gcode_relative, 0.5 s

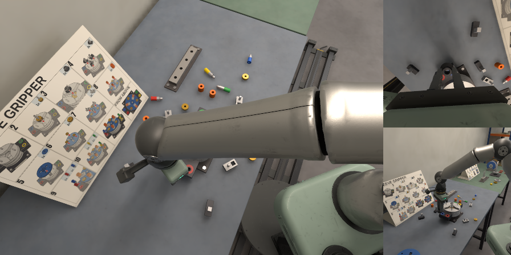R 294 474 117, 0 0 -100, 95 32 0, 23. Base. Camera 155 464 686, 37 -14 -92, -34 -94 1

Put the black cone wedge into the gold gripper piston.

G91 G1 X62.7 Y-92.0 Z37.7 A0.2 B0.4 C6.4 S0.3
